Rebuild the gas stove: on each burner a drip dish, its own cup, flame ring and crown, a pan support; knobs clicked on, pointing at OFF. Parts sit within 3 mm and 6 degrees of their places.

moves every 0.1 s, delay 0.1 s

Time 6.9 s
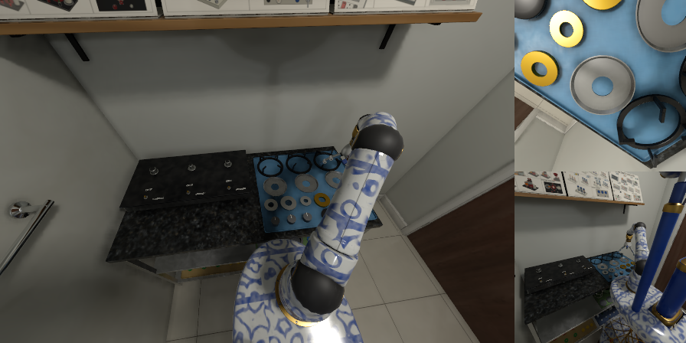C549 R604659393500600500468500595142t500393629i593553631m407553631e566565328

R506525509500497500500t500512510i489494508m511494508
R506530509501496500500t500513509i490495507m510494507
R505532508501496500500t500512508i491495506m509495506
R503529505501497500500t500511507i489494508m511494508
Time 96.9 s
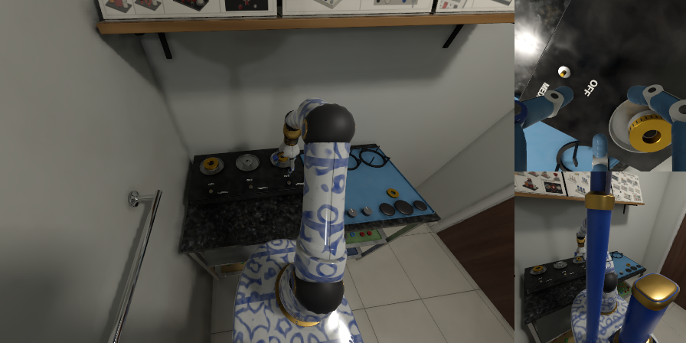C549 R533654393500600500477500597065t500460647i535520647m465520647e533550322

B500463500
B500473500
B500486500
hold
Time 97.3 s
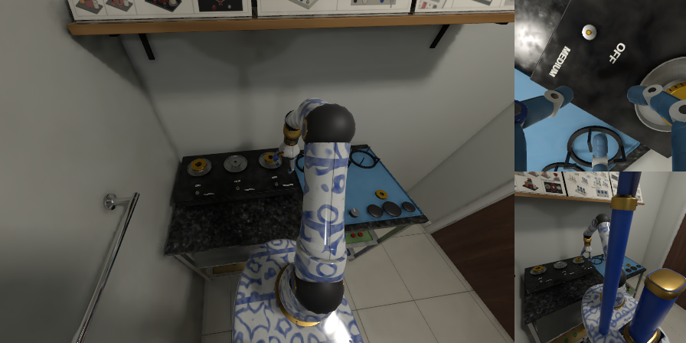C549 R532654393499600500477500597065t500460647i535520647m465520647e532550322

hold
hold
hold
hold
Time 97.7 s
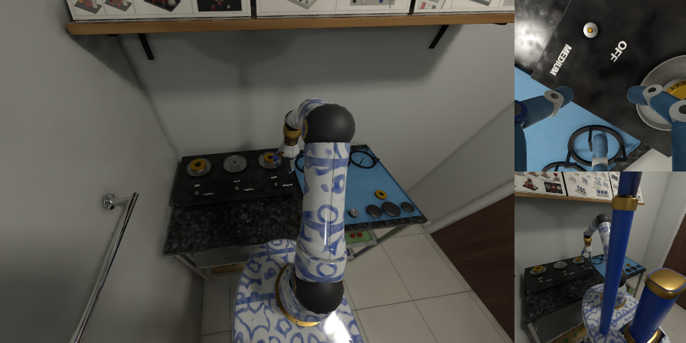C549 R533654393499600500477500597065t500460647i535520647m465520647e532550322

hold
R509501498500499500500
R521503496500497500500
R537506494500495500500
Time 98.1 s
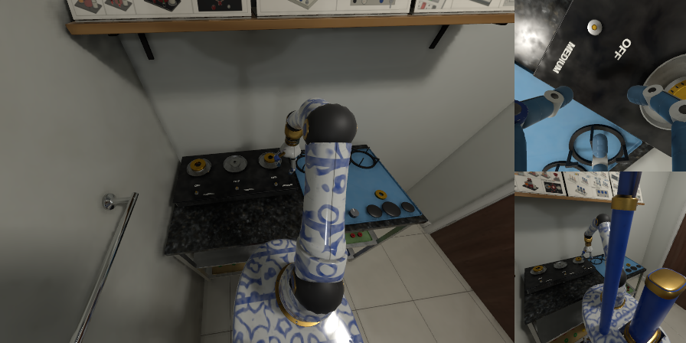C549 R537655392500600500475500597065t500460647i535520647m465520647e534550322

R549508493500493500500
R558509491500493500500
R563509489500493500500
R564510489500493500500
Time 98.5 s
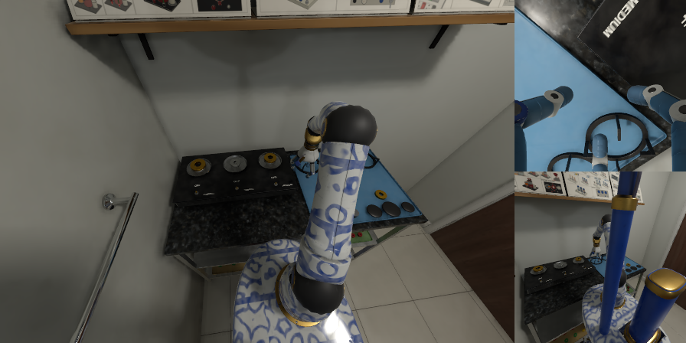C549 R561659389499600500465500594065t500460647i535520647m465520647e546551322

R564510489500493499500
R564510489500493499500
R564510489500494499500
R565509490500494499500
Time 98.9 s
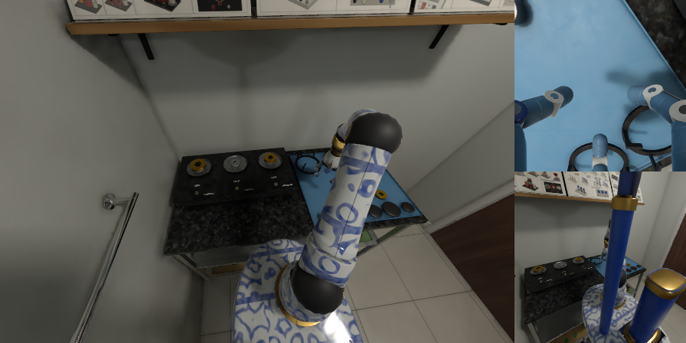C549 R589663385499600500455500589065t500460647i535520647m465520647e560556322

R565509490500493499500
R565510489500493500500
R565510489500493500500
R564510490500493499500
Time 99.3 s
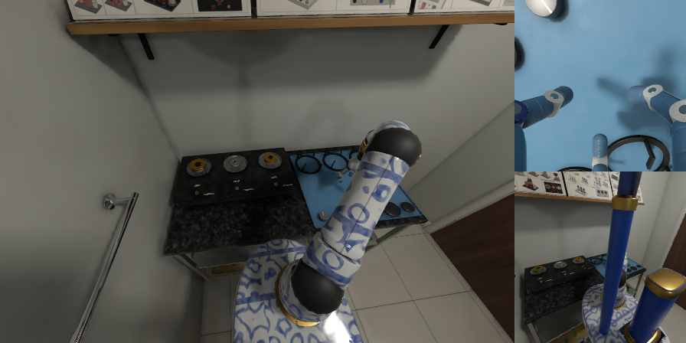C549 R617668380499600500446500584065t500460647i535520647m465520647e575566322

R563511490500494499500
R563512490500494499500
R562514490501494499500
R554517492501495499500
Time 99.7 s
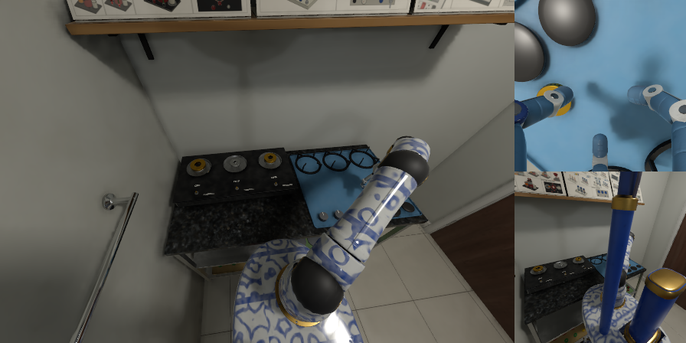C549 R645673376499600500438500578065t500460647i535520647m465520647e590584321

R543519494500496499500
R525518497
R511516500
R503509501
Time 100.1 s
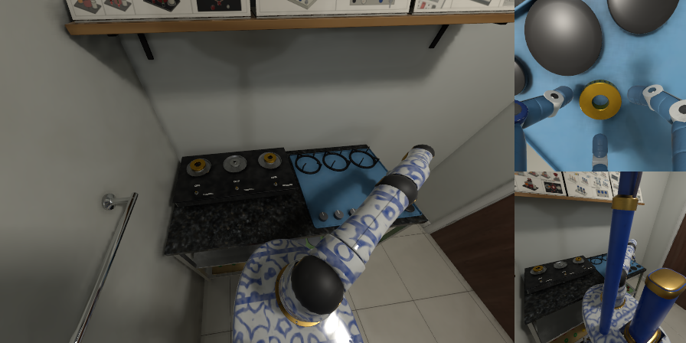C549 R657681374499600500435500576065t500460647i535520647m465520647e597604322

hold
hold
R500500500
hold
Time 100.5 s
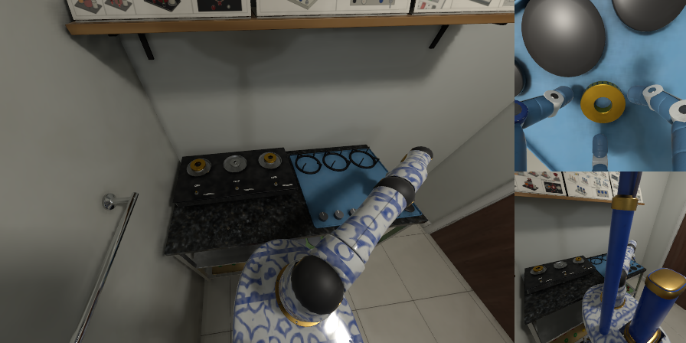C549 R657681374500600500435500576065t500460647i535520647m465520647e597604322

R499502501
R498505502
R498508502
R499510502
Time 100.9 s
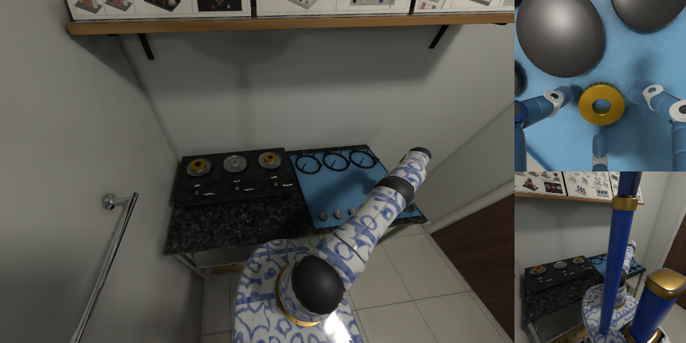C549 R657684374500600500435500576065t500460647i535520647m465520647e597605322

R500509501t500506500i494497500m505497500
R500505500t500512500i490494500m510494500
R500501500t500503499i496498499m504498499
Rt500507498i491495497m509495497
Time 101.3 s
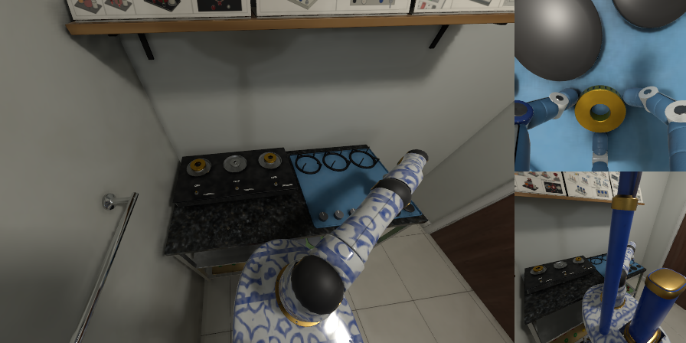C549 R657686375500600500435500576051t500467647i530517647m471517647e597607322

Rt500509497i487493496m512493496
Rt500511497i486492496m514492496
Ri487493496m513493496
hold
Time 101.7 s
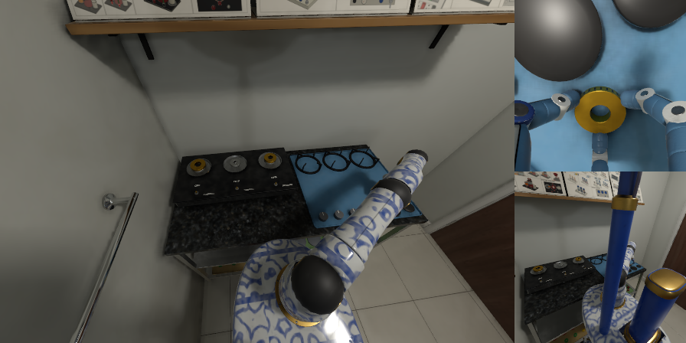C549 R657686375500600500435500576048t500468646i528516646m472516646e597607322

R500495500
R498486500
R487479503
R469476507
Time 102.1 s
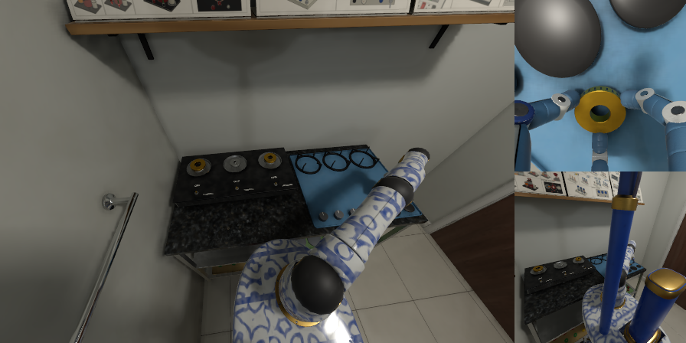C549 R654681375500600500435500576048t500468646i528516646m472516646e595600322

R452477510500499500500
R442480512
R437485513500500500500
R436487514
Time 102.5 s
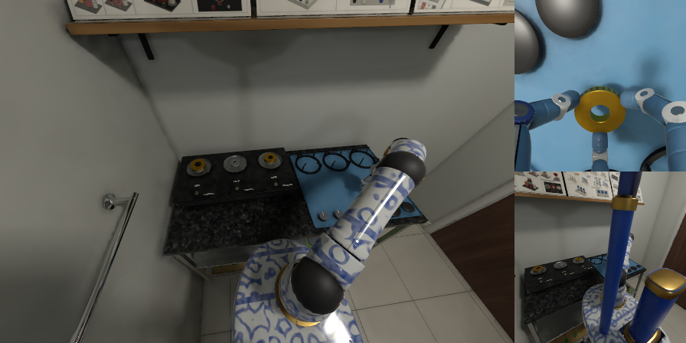C549 R631673380501600500435500576048t500468646i527516646m472516646e583575323

R436488514500500501500
R437489515
R436490515
R436490514
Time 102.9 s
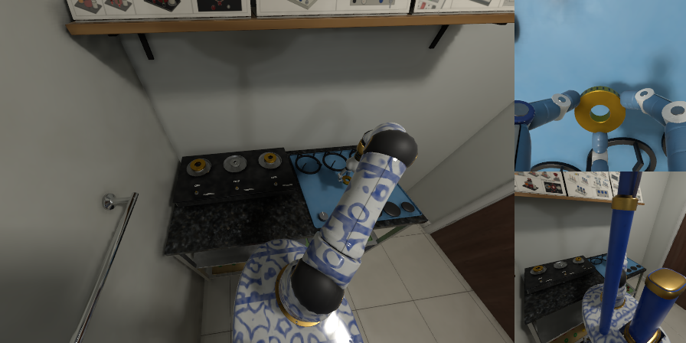C549 R604668386501600501435500576048t500468646i527516646m472516646e569563324

R436489514i489492496
R437489515
R437489515
R437489514
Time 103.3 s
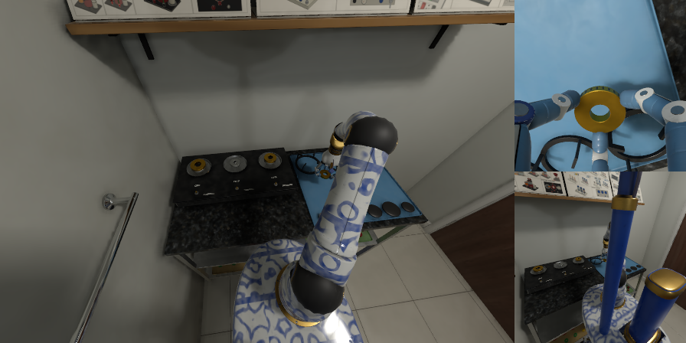C549 R576664392501600500435500576048t500468646i528515646m473516646e555557326

R436489514
R437490514
R437489515
R437489515
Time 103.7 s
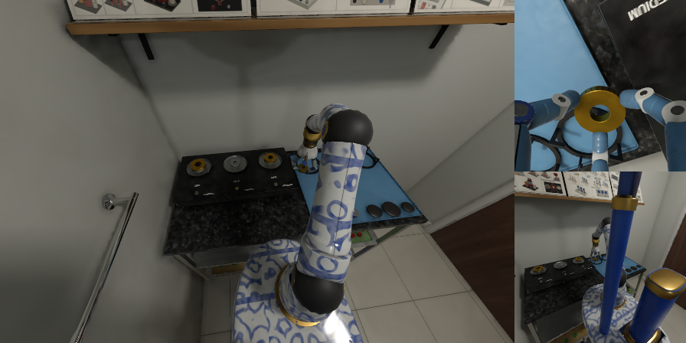C549 R548659398500600500435501576048t500468646i528515646m473516646e542555327

R437489514
R437489514501500501500
R437489515
R438490514
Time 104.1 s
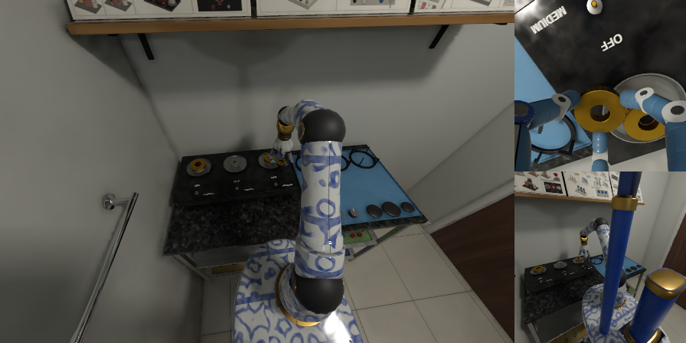C549 R520654404500600500435500576048t500468646i528515646m473516646e530557330

R437490514
R437490514
R437491515
R437494515
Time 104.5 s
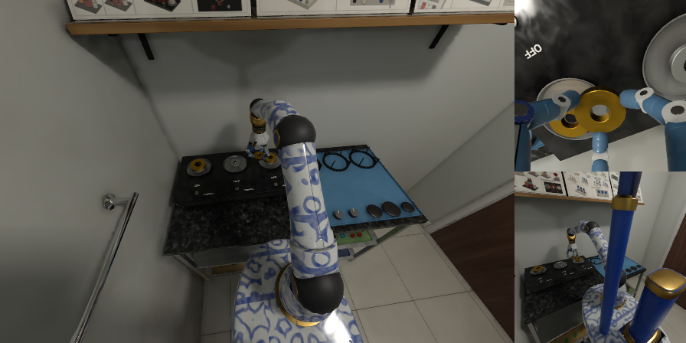C549 R493650410500600499435500576048t500468646i528515646m473516646e517566335

R442499513
R451506511501500500500
R466511508
R482514505
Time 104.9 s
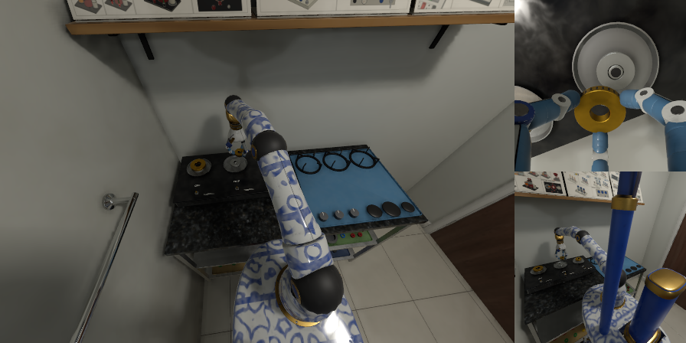C549 R472652414501600499435501576048t500468646i528515646m473516646e504581340

R494512502
hold
hold
hold
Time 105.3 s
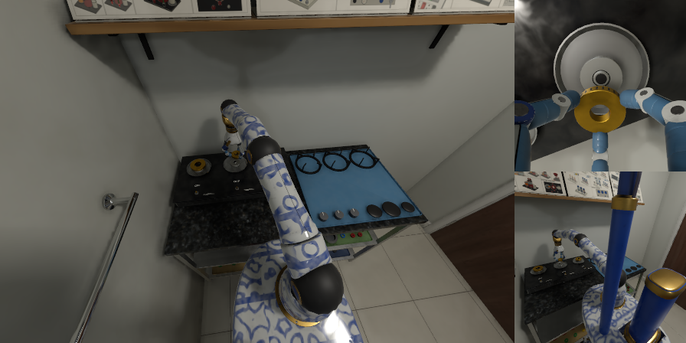C549 R470655415500600500435500576048t500468646i528515646m473516646e503584341

Ri488494496m511493496
R500500500
R500500499
R498502494
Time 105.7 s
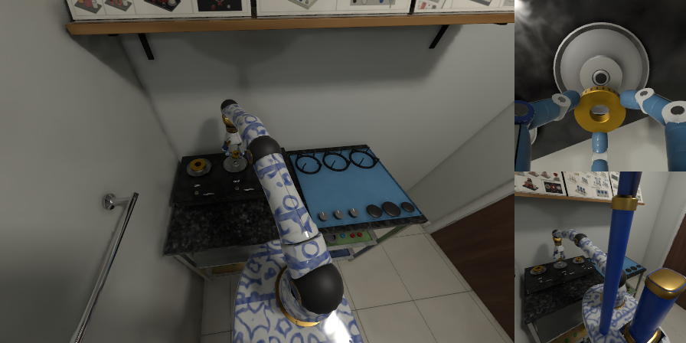C549 R470655415500600500435500576048t500468646i527516646m472515646e503583341

R496504488
R495506487
R496507490
R497507494
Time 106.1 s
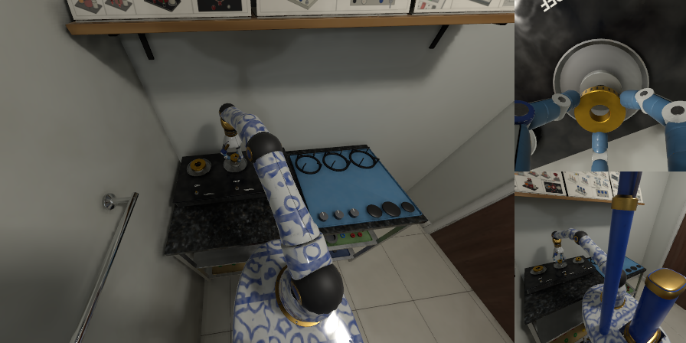C549 R468658410500600500435500576048t500468646i527516646m472515646e503578338

R498508496
R499507498
R500505499
R500504500
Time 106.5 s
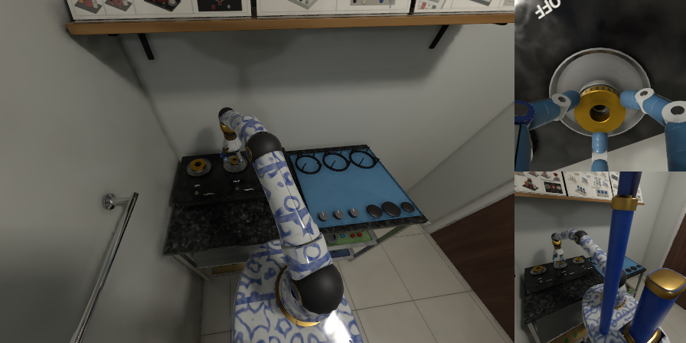C549 R468661409500600500435500576048t500468646i527516646m472515646e503578338

R500504500
hold
Ri488492496
hold
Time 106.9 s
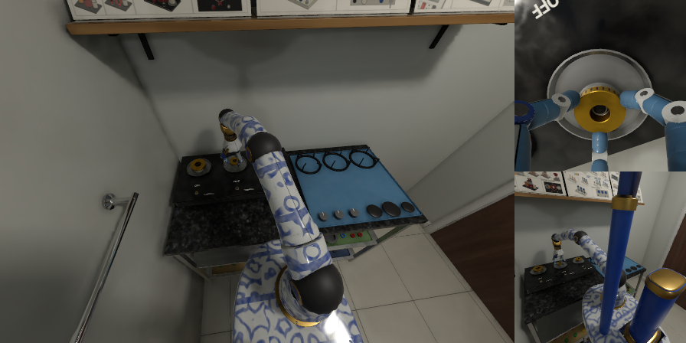C549 R468662409500600500435500576047t500468646i527516646m472515646e503578338

hold
Rt500505499i494496498m506496498
Rt500501500i500501500m501500500
Rt500499500i501501500m499501500
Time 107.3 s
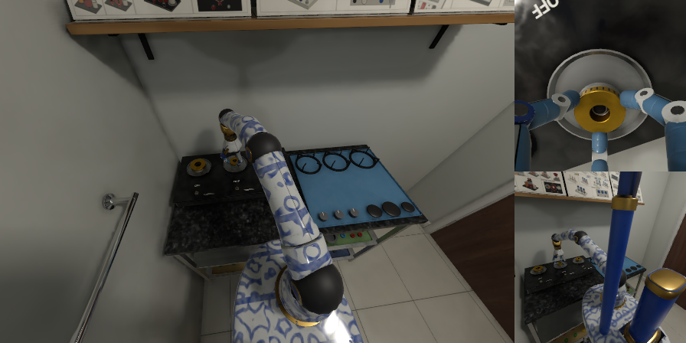C549 R468662409500600500435500576049t500468646i528516646m472516646e503578338

Rt500498500i501501500m499501500
Rt500498500i502501500m498501500
R500498500t500497500i502501500m498501500
R501490500t500494500i506503500m494503500
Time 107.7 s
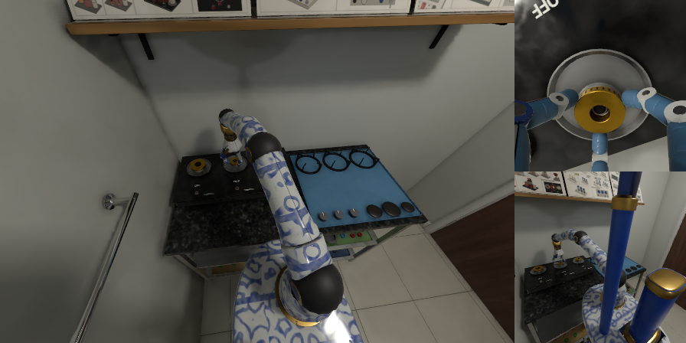C549 R468662409500600500435500576054t500465646i530517646m470517646e503578338

R504482499t500498500i503501500m498502500
R518477494500499500500t500494500i506504500m494504500
R535476489500498500500t500490500i509506500m491506500
R550484485500497500500t500485500i513508500m487507500
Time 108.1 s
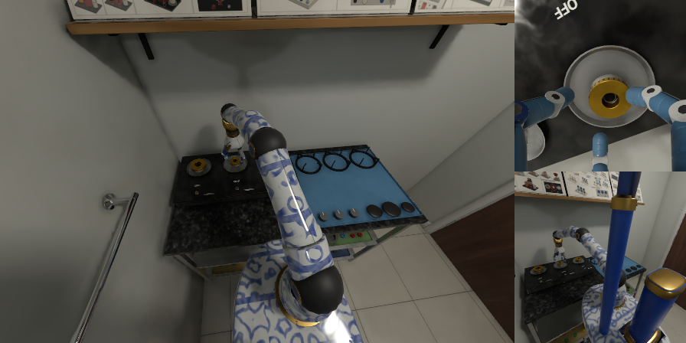C549 R475653407500600501434500575068t500458646i536521646m464521646e508569334

R558494482499496500500
R562501481499495500500i506503500
R562505482499495499500
R562507482499496499500m499501500
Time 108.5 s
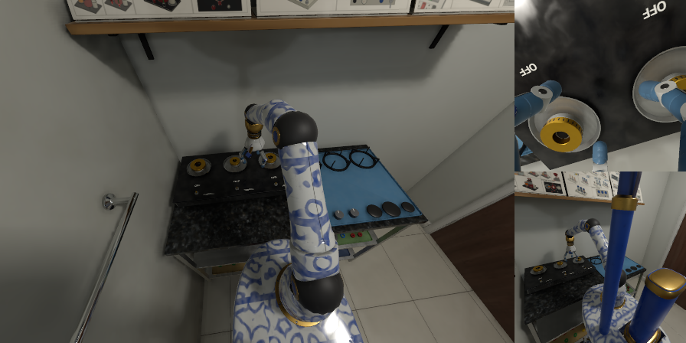C549 R501653400500600501429499570090t500447646i546527646m454526646e522555328

R561508481499496499500
R561508481499495500500
R561508481499495500500
R561508482499496499500
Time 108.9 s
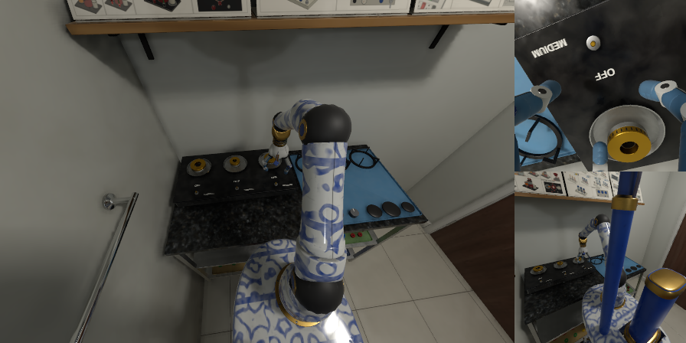C549 R528657392499600501424499565091t500447646i546526646m454527646e535550322

R561507482499496499500
R561507482499495500500
R561507482500495500500
R561508481500496499500
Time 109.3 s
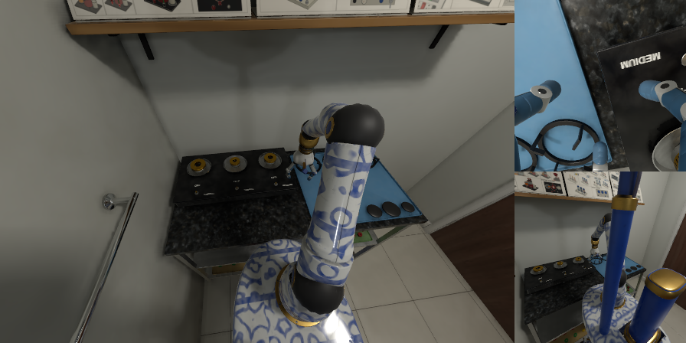C549 R555660384499600500420499560091t500447646i546526646m454527646e546548318

R561508481499496499500
R561508482499496500500
R561507482500496500500
R561507482500496499500
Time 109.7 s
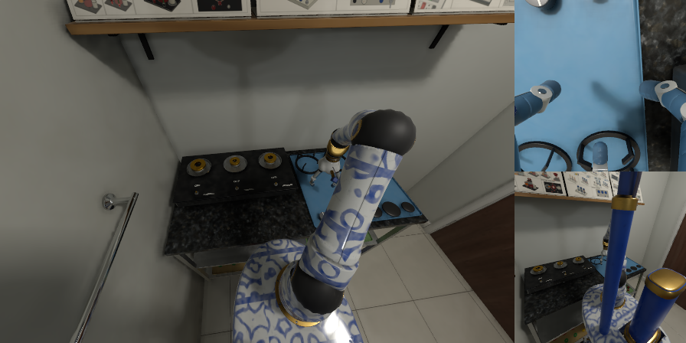C549 R581663376499600500416499555091t500447646i546526646m454527646e559550316

R561507482500495499500
R561508481499495499500
R561508481500496499500
R561508482500496500500
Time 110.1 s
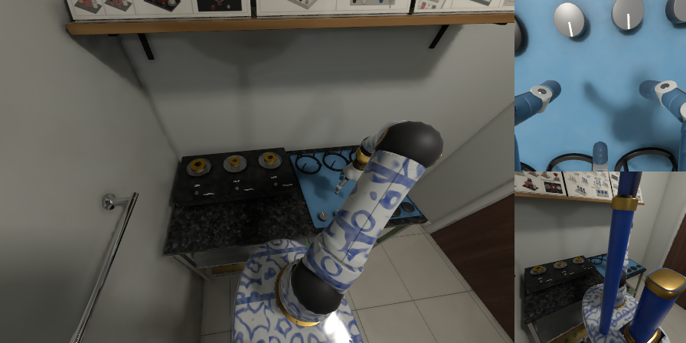C549 R608667368500600500412500548091t500447646i546526646m454527646e572555313

R561507482500496500500
R561508482500496499500
R561508482500496499500
R560510482500496499500
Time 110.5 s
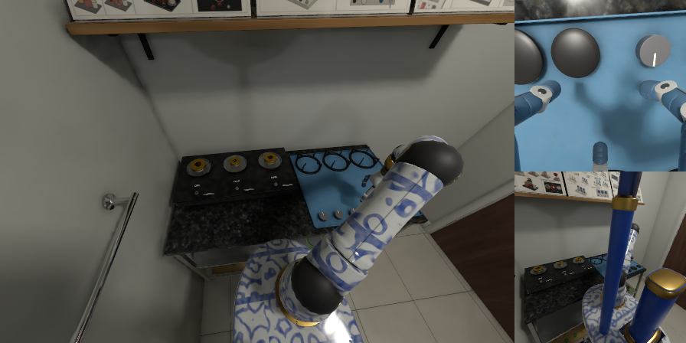C549 R635670361499600500409499542091t500447646i546526646m454527646e587565310

R558512483500496499500
R550514485500496499500
R539517488
R523517494
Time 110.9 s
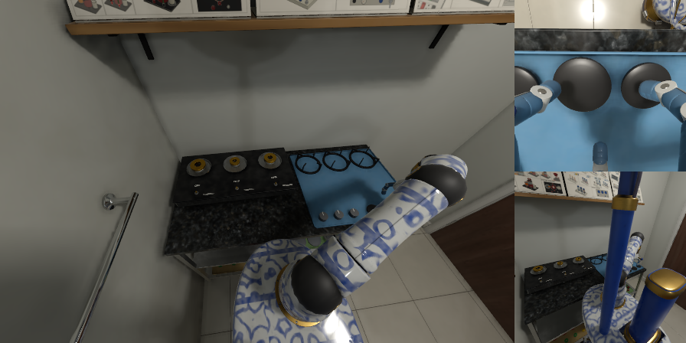C549 R657677354499600500407499537091t500447646i546526646m454527646e598581308

R510515499
R503509500
hold
hold
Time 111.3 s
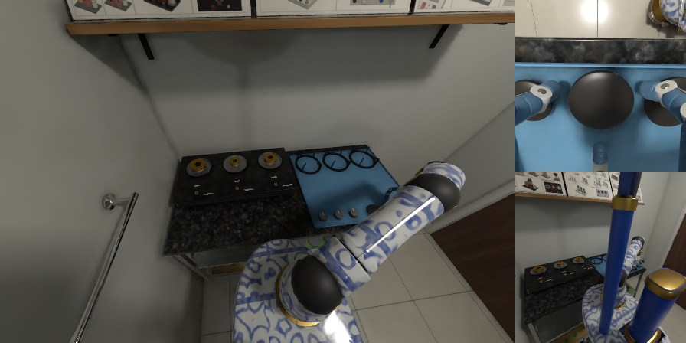C549 R660681354500600500407500538091t500447646i546526646m454527646e600585309

hold
hold
hold
R499505501
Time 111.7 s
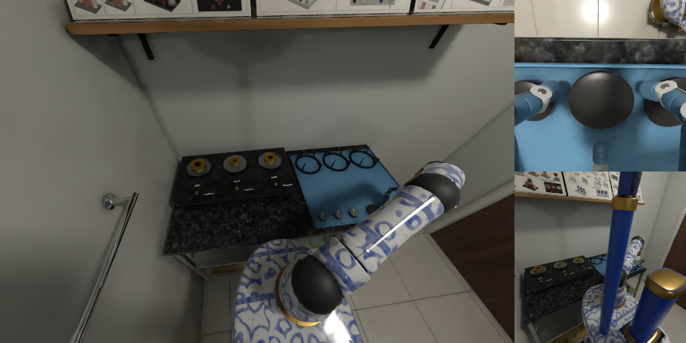C549 R660681354500600500407500538091t500447646i546526646m454527646e600584309

R499511501
R499512500500499500500
R499509500t500503500i497499500m503498500
R500505500t500509500i493496500m507496500
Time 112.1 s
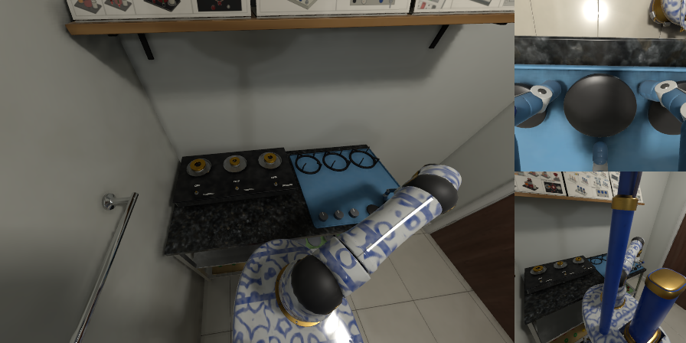C549 R659685354500600500407500537090t500447646i546526646m454526646e601587309

Rt500504500i497498500m503498500
Rt500504500i494496500m506497500
R500500500t500502500i498499500m502499500
Rt500505500i496498500m504498500
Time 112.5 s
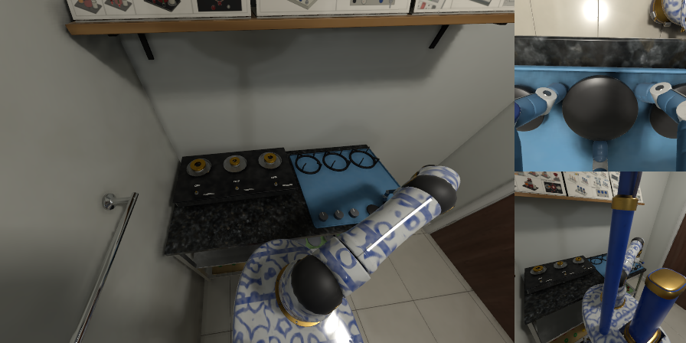C549 R659686354500600500407500537078t500453647i540523647m460523646e601587310

Rt500500501i501500500m504497500
Rt500501500i499500500m501500500
R499498500t500505499i494496499m506497499
R499491500t500510498i487493498m510494498
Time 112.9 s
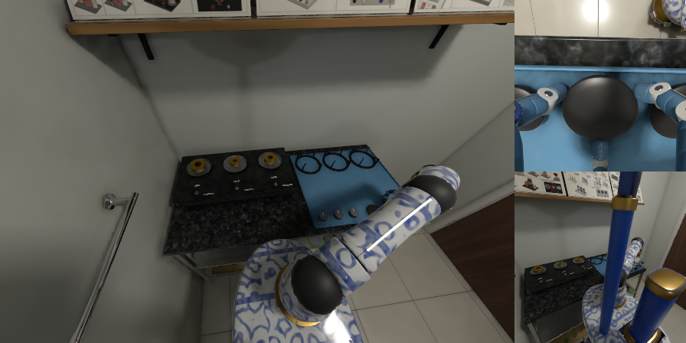C549 R659686354500600500407500537076t500454647i540523647m461523647e601587309

R495482501500501500500t500513498i484491497m515491497
R480477505500503500500i485491497m514491497
R464476510500505500500
R453479514500508500500
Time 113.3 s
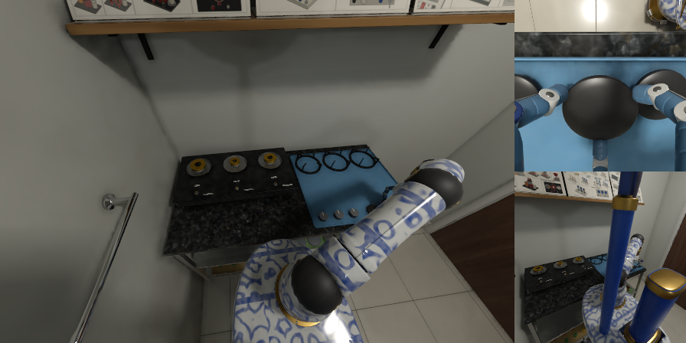C549 R651677356501600500409500541074t500455647i539523646m462522646e595576309

R449484515500510501500
R448488515500511501500
R448489515500511500500
R447490515500511501500
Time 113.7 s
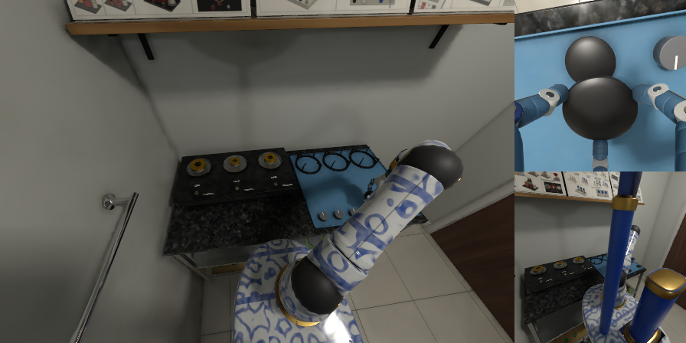C549 R629671362501600500416501555074t500455647i539523646m462522646e582562312

R446490516500512501500
R447490516500512501500
R448490516500511501500
R448491515500511501500
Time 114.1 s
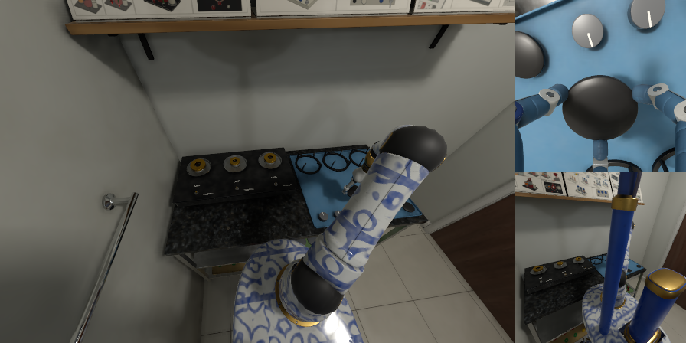C549 R606667369501600500427500569074t500455647i539523646m462522646e569554315

R448491515500511501500
R451491514500509500500
R457492512500506500500
R468494509500503501500i487490497m514492497
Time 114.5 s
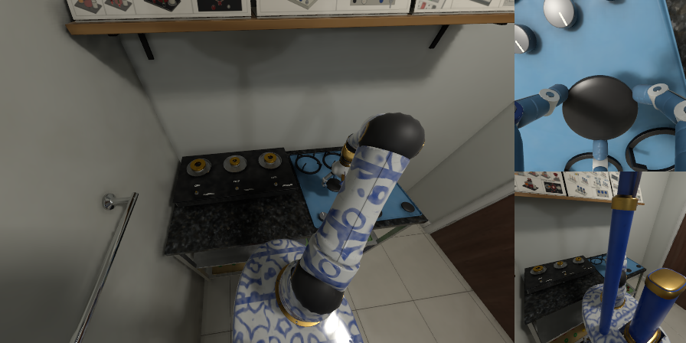C549 R585663375501600500437500578074t500455647i539523646m462522646e558550316

R480495506
R490498503
hold
hold
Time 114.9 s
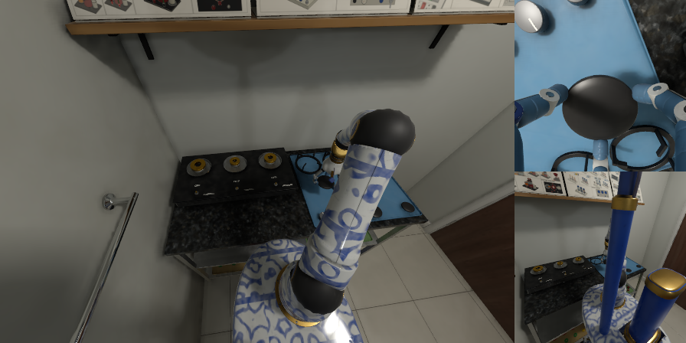C549 R579662377500600500438500579074t500455647i539522646m462522646e555549316

hold
hold
hold
B500507500
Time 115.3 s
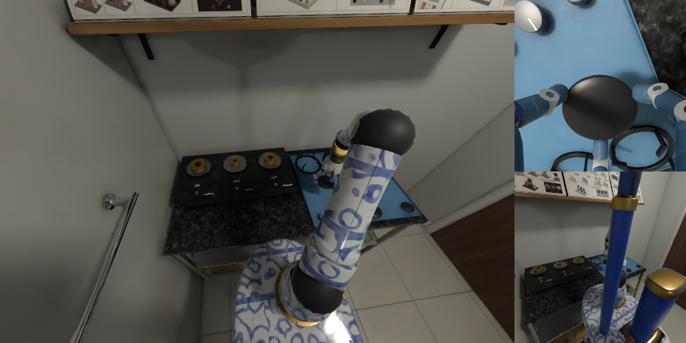C549 R579662377500600500438500578074t500455647i539522646m462522646e555549316

B500519500
B500530500
B500539500
B500543500
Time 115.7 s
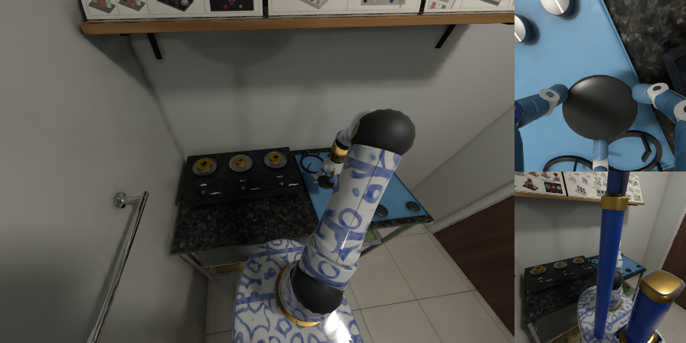C549 R579662377500600500438500578074t500455647i539522646m462522646e555549316

B500543500
B500538500
B500529500
B500516500
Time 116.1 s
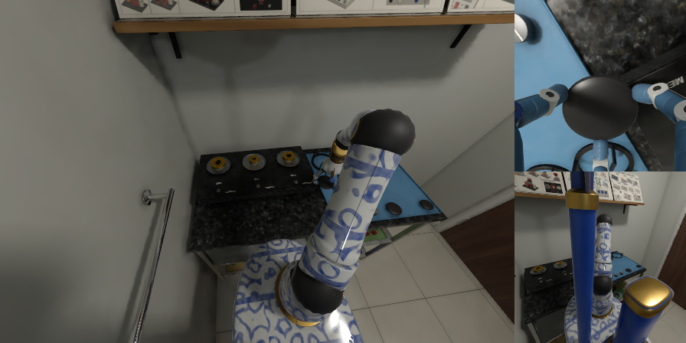C549 R579662377500600500438500578074t500455647i539522646m462522646e556549316

Ri486491497m513491497
hold
hold
hold
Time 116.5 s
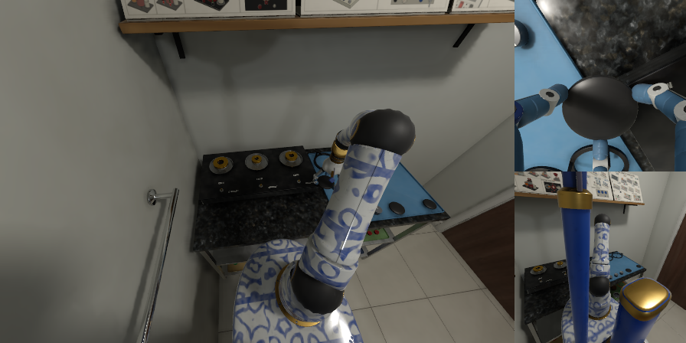C549 R579662376500600500438500578074t500455647i539522646m462522646e555549316

hold
hold
R492496502500502500500
R481493505500505500500
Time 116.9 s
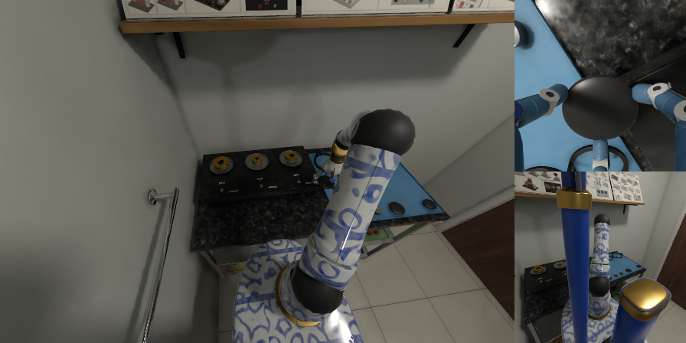C549 R578662377500600500439500579074t500455647i539522646m462522646e554549316

R467491510500508500500
R454491513500511500500
R444491516500512500500
R440492517500511500500
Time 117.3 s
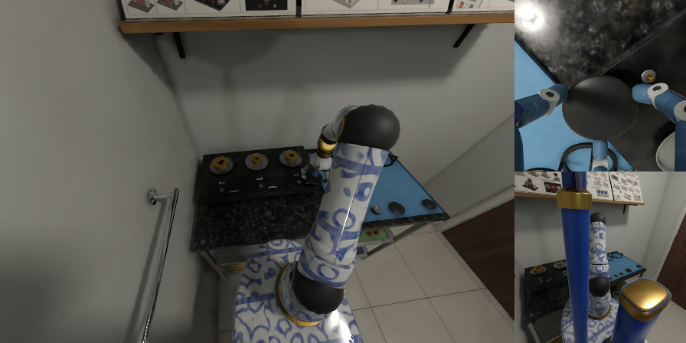C549 R559658382500600500451500587074t500455647i539522646m462522646e545547317

R439492518501511500500
R439493518501512501500
R438493518500512501500
R438493518500511501500
